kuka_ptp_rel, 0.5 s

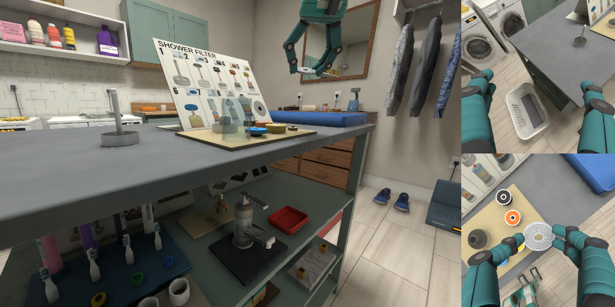R joints 10 106 42 110 90 -93 150, 468 -459 1041, 38 -21 -90, -49 -87 -1, 40, tips 0 -29 145, 12 28 146, -12 28 146. L joints 19 91 63 135 103 -82 106, 399 287 1136, 72 -33 -61, -55 -81 -21, 126, tips 0 75 145, 12 -74 147, -12 -74 147. Torso joints 382. Base. Head -33 15. Camera 173 -51 954, 81 -53 -26, -55 -84 0

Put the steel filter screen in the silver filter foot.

R: PTP_REL {A1 22.08, A2 -1.51, A3 -20.99, A4 2.45, A5 -1.07, A6 -1.04, A7 1.07}
R: GRIP(25.1)
L: PTP_REL {A1 -0.08, A2 -0.14, A3 -0.09, A4 0.09, A5 -0.09, A6 0.03, A7 -0.04}
